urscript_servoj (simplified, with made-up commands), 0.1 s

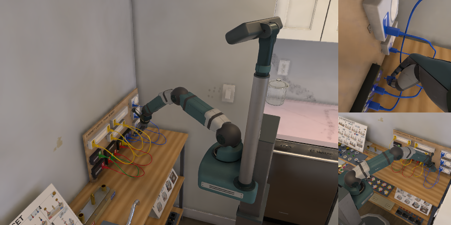R joints 25 70 61 27 81, 732 -276 905, 45 44 -77, -2 -86 -50, 1, tips 17 36 124, 16 58 124, 7 45 63. Torso joints 752. Camera -151 1131 1940, 36 -81 -47, -91 -41 0
servoj([0.4389, 1.2150, 1.0568, 0.4719, 1.4075])
rq_move(252)
set_thumb([0.017, 0.036, 0.124])
set_index([0.016, 0.058, 0.124])
set_middle([0.007, 0.045, 0.063])
set_torso([0.752])

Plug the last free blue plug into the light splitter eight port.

servoj([0.4378, 1.2093, 1.0736, 0.4488, 1.4231])
rq_move(255)
set_thumb([0.018, 0.051, 0.118])
set_index([0.018, 0.044, 0.119])
set_middle([0.007, 0.045, 0.062])
